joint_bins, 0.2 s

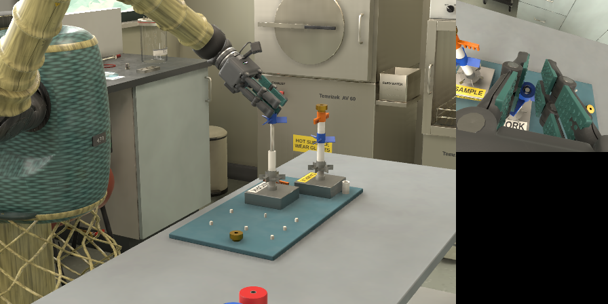R joints 139 21 60 124 70 74 114, 692 13 255, 80 -14 -59, -17 -99 1, 20. Torso joints 494. Camera 1335 -1635 627, -41 87 -27, 91 42 -1

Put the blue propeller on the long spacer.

121 125 123 132 118 128 138 0 128
